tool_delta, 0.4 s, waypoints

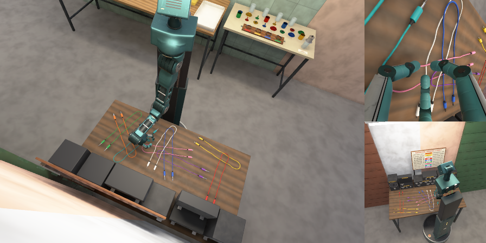R -91 1315 522, 57 81 13, 72 -41 -57, 23, tips 0 -20 153, 17 10 152, -17 10 152. Base. Camera 1374, 10 88 47, 99 -11 0

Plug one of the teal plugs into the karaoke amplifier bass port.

R543428495515551482501t500499500i501500500m499500500 B500500500
